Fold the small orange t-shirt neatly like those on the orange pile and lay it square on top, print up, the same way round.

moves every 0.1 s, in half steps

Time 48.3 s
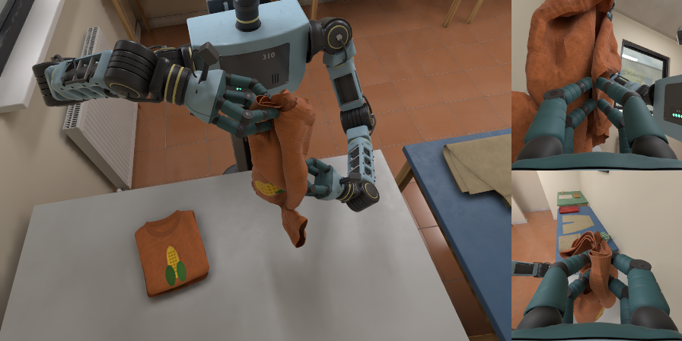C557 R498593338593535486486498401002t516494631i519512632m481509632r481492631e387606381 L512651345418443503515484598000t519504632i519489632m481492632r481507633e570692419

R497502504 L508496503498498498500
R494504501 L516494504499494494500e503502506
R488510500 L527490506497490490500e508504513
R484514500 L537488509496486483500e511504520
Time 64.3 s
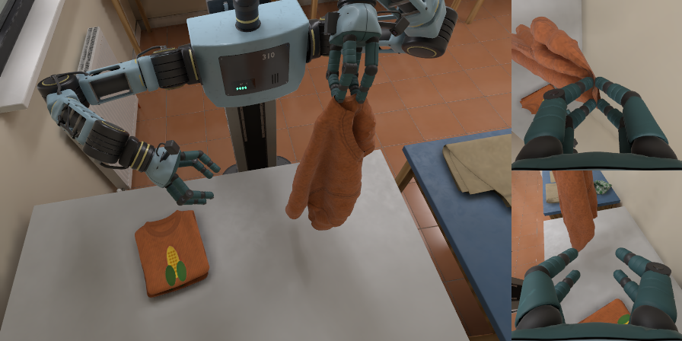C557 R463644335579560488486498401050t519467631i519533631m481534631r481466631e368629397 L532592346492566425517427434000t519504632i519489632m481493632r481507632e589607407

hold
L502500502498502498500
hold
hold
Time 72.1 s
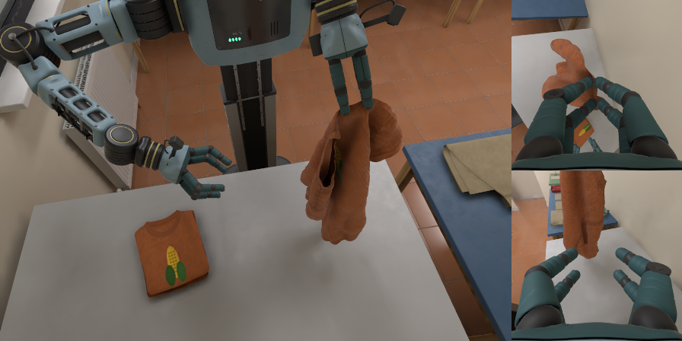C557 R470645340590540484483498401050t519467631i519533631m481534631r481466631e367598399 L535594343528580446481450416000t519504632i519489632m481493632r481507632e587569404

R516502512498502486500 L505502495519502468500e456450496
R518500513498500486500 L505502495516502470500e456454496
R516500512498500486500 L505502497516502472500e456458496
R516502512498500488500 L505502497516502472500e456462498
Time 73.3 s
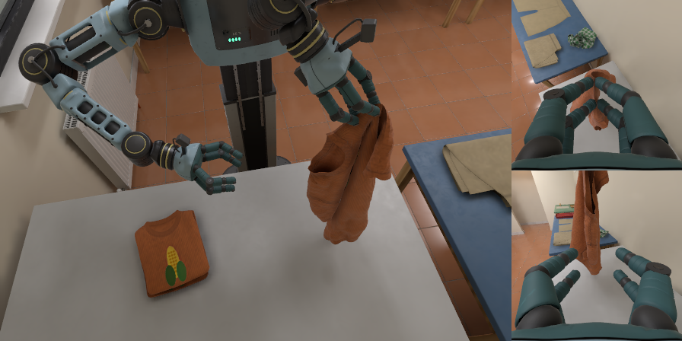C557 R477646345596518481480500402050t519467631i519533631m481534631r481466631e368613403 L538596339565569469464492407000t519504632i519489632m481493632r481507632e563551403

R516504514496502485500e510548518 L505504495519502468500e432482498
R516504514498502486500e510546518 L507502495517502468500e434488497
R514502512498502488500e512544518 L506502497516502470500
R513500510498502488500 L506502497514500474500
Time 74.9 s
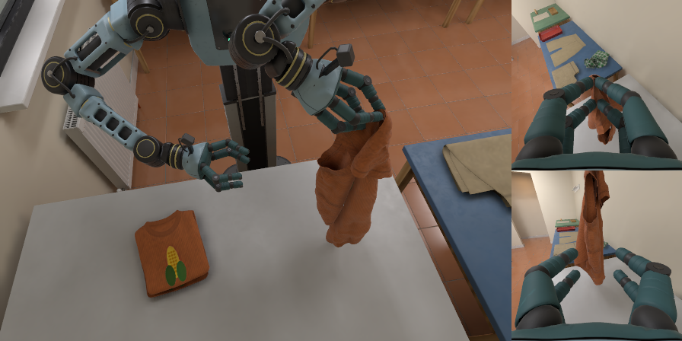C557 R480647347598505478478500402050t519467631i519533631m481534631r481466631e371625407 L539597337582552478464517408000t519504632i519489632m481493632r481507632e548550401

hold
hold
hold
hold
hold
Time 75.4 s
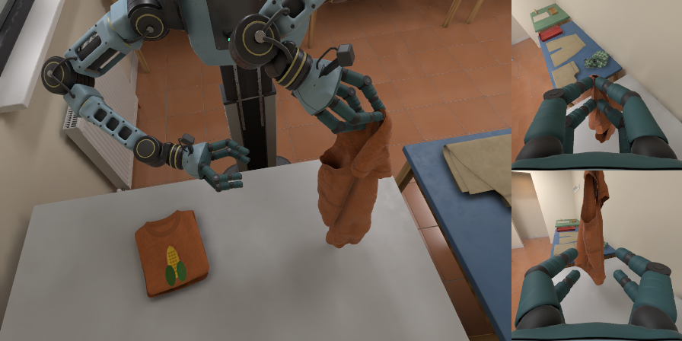C557 R480647347598505478478500402050t519467631i519533631m481534631r481466631e371625407 L539597337582552478464517408000t519504632i519489632m481493632r481507632e548550401

hold
hold
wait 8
R509502505500502498500t500497500i500502500m500502500r500498500e507518505
R519504507498504498500i500503500e513530508
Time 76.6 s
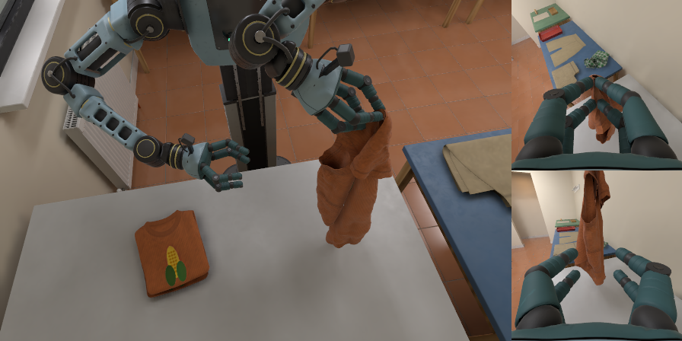C557 R480647347597505478478500402050t519467631i519534631m481534631r481466631e371625408 L539597337582552478464517408000t519504632i519489632m481493632r481507632e548550401

R535506509498510498500e521544511
R547510511498514498500m500502500e527552512
R559512512499518496500m500501500r500499500e537562513
R569514514499520496500e545570512
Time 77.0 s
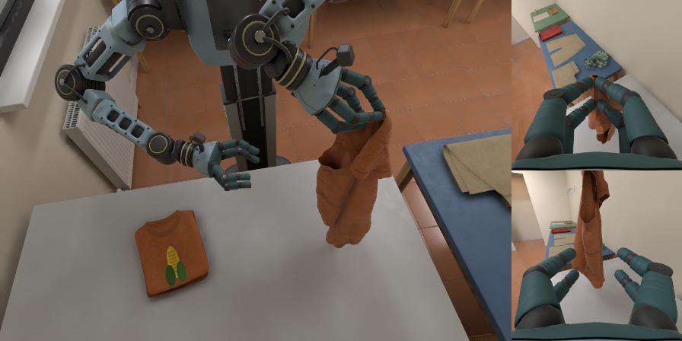C557 R487649348596503472472500404056t519464631i519536631m481536631r481465631e375633410 L539597337582552478464517408000t519504632i519489632m481493632r481507632e548550401

R574516516499522496500e553570511
R576516517499522494500
R576514517499522494500
R576516517499522494500
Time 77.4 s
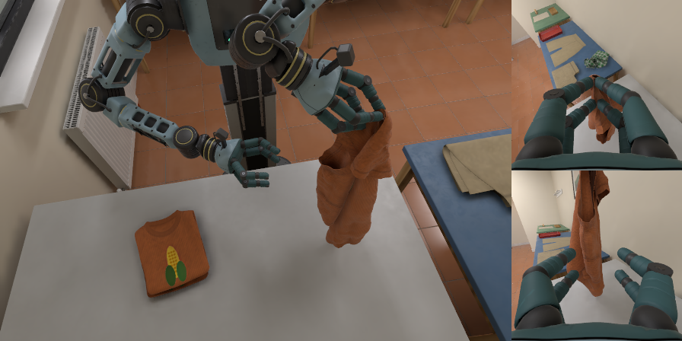C557 R499651350592500461461501408056t519464631i519536631m481536631r481464631e383644412 L539597337582552478464517408000t519504632i519489632m481493632r481507632e548550401

R576516517499524496500
R576516517499522496500
R572514516499520496500
R565514515498518498500
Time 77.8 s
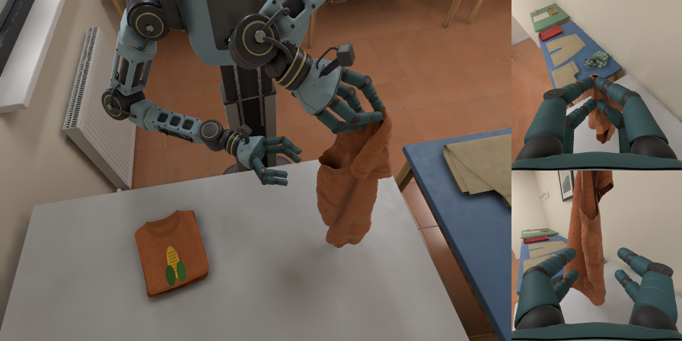C557 R511654351586497449449501414056t519464631i519536631m481536631r481464631e395654414 L539597337582552478464517408000t519504632i519489632m481493632r481507632e548550401

R551512513498516498500
R539510510500512498500
R523504507
hold
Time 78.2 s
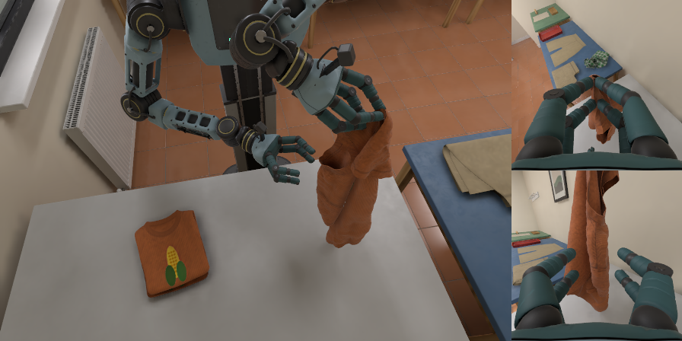C557 R518656352582495443443502418056t519464631i519536631m481536631r481464631e404659418 L539597337582552478464517408000t519504632i519489632m481493632r481507632e548550401

hold
hold
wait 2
R504500499t500502500i500496500m500496500r500504500
R509500495t500507500i500489499m500489499r500511499
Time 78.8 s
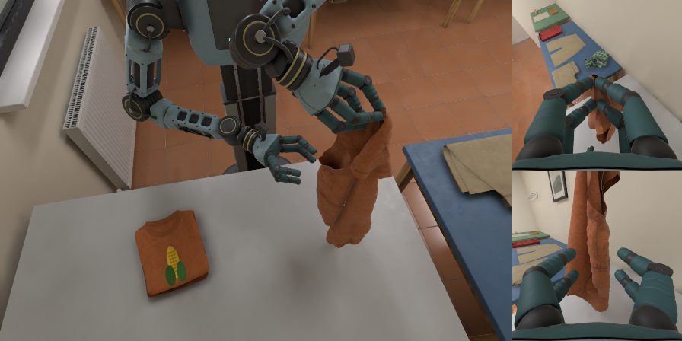C557 R518656353582495443443502418055t519464631i519536631m481535631r481465631e404659418 L539597337582552478464517408000t519504632i519489632m481493632r481507632e548550401

R518498490t500503500i500495500m500495500r500505500
R524498485t500499500i500501500m500502500r500498500
R529498480t500497500
R534498476
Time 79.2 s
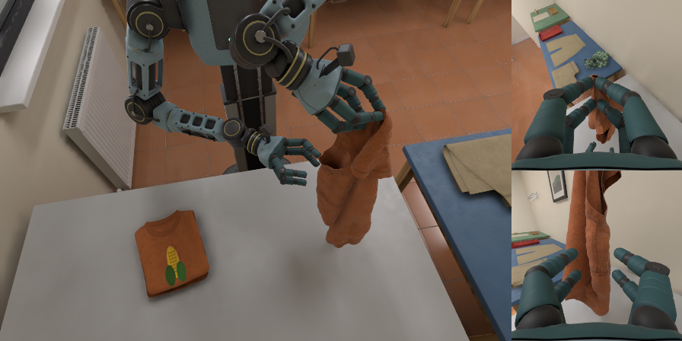C557 R521656350582495443443502418049t519466631i519532631m481532631r481468631e407660414 L539597337582552478464517408000t519504632i519489632m481493632r481507632e548550401

R536498475
R536498475
R534498476500500502500
R531498480
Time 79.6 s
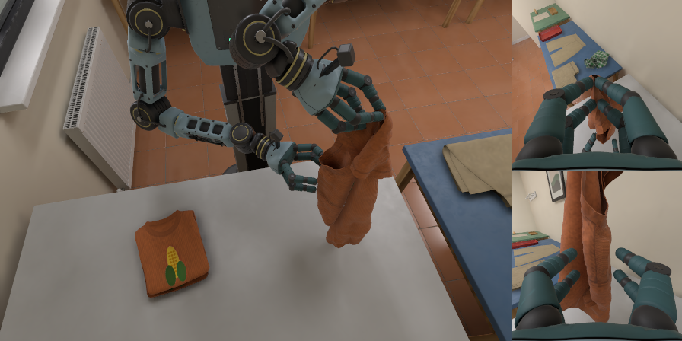C557 R526656346582495443443502418051t519466631i519533631m481534631r481466631e412660409 L539597337582552478464517408000t519504632i519489632m481493632r481507632e548550401

R525498483
R518498488
hold
R506498499
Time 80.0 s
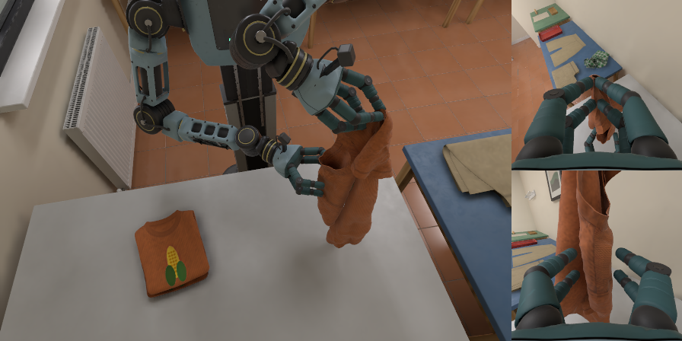C557 R530655343582496443443501418051t519466631i519533631m481534631r481466631e415660405 L539597337582552478464517408000t519504632i519489632m481493632r481507632e548550401

hold
hold
hold
Rt500505500i500495500m500495500r500505500
hold
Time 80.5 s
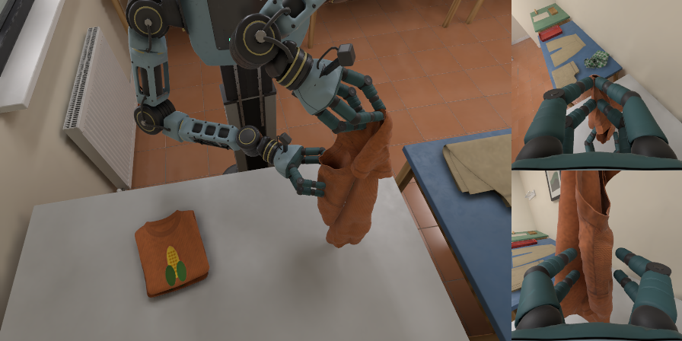C557 R531655343582496443443501418050t519467631i519533631m481533631r481467631e416660405 L539597337582552478464517408000t519504632i519489632m481493632r481507632e548550401

Rt500505500r500505500
Rt500505500i500495500m500495500r500505500
Rt500505500i500496500m500495500r500505500
Rt500505500i500495500r500505500
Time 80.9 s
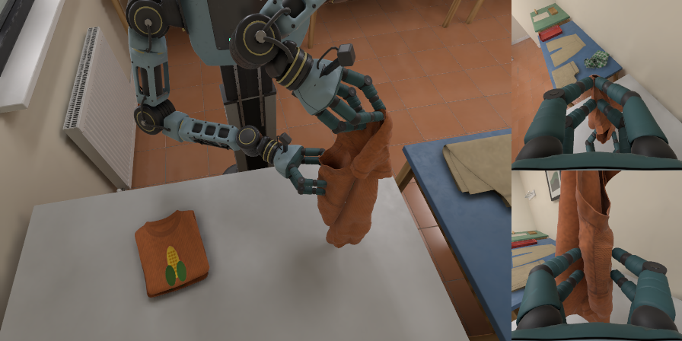C557 R531655343582496443443501418038t519473631i519527631m481527631r481473631e415660405 L539597337582552478464517408000t519504632i519489632m481493632r481507632e548550401

Rt500505500i500496500m500495500r500505500
Rt500505500i500496500m500495500r500505500
Rt500505500i500496500r500505500
Rt500505500i500496500m500496500r500505500
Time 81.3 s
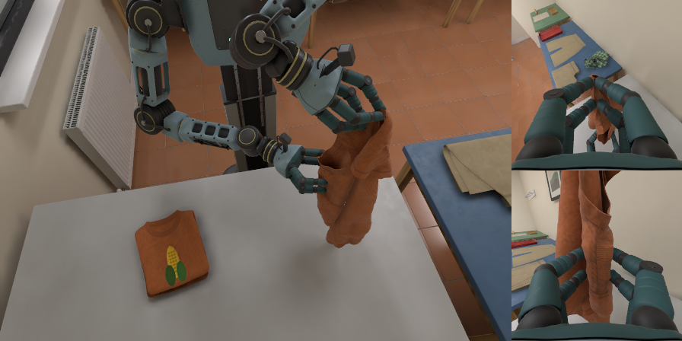C557 R531655343582496443443501418027t519479631i519523631m481522631r481478631e415660405 L539597337582552478464517408000t519504632i519489632m481493632r481507632e548550401

Rt500505500i500496500m500496500r500505500
Rt500505500i500496500m500496500r500505500
Rt500505500i500496500m500496500r500505500
Rt500505500i500496500m500496500r500505500
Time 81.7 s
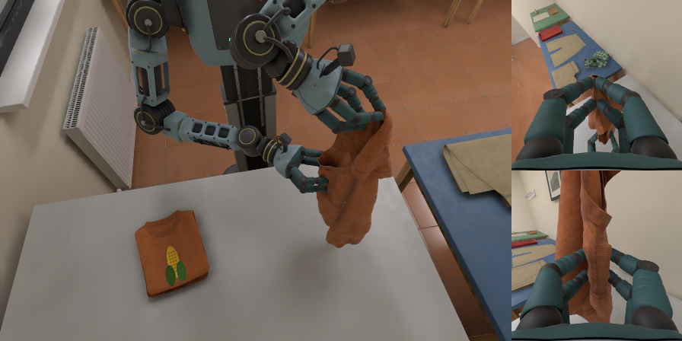C557 R531655343582496443443501418016t519485631i519518631m481518631r481484631e415660405 L539597337582552478464517408000t519504632i519489632m481493632r481507632e548550401

Rt500505500i500496500m500496500r500505500
Rt500505500i500496500m500496500r500505500
Rt500505500i500496500m500496500r500505500
Rt500505500i500501500m500496500r500505500
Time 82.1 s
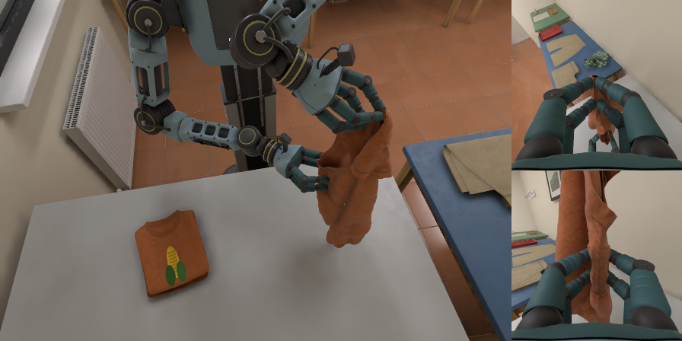C557 R531655343582496443443501418006t519492631i519514631m481514631r481489631e415660405 L539597337582552478464517408000t519504632i519489632m481493632r481507632e548550401

Rt500505500m500496500r500505500
Rt500505500m500501500r500505500
Rt500505500r500505500
Rt500504500r500505500
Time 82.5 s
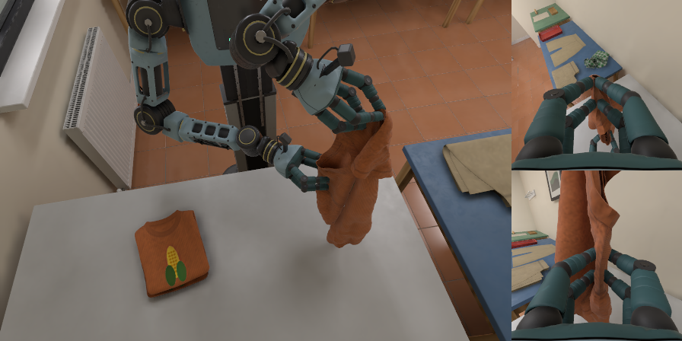C557 R531655343582496443443501418002t519497631i519516631m481513631r481495631e415660405 L539597337582552478464517408000t519504632i519489632m481493632r481507632e548550401

Rr500505500
Rt500509495i500485494m500484494r500514492
Rt500519488i500469484m500469483r500528480
Rt500526480i500460473m500459471r500536468
Rt500526481m500460472
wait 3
R496496501496496499500 L501498504500500502500
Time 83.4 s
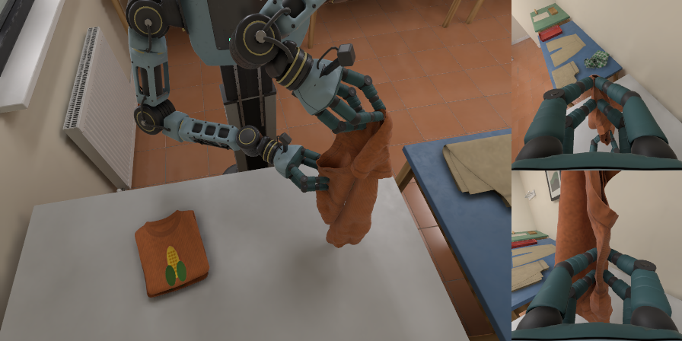C557 R531655343582496443443501418000t519499631i519515630m481513631r481497631e415660405 L539597337582552478464517408000t519504632i519489632m481493632r481507632e548550401

R490494499494490501500 L503498505499498504500
R480492497492482503500 L505498505499496510500
R475488494490474503500 L505498505498494514500
R469484492485468504500 L507498505496494518500
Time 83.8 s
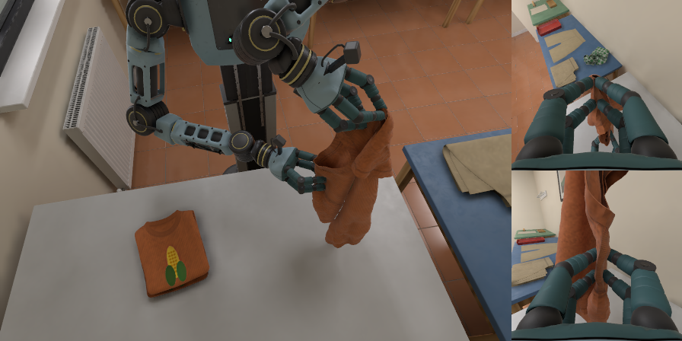C557 R528654342587494452451497413000t519499631i519515630m481513631r481497631e411658402 L540597338580557479465515407000t519504632i519489632m481493632r481507632e550550401

R465482491481462503500 L509496507495492520500
R463480493481460503500 L509496509495492520500
R461480492481458505500e466470467 L510496512497490522500
R460478494479458505500i500461474e471468462 L509498511497490522500
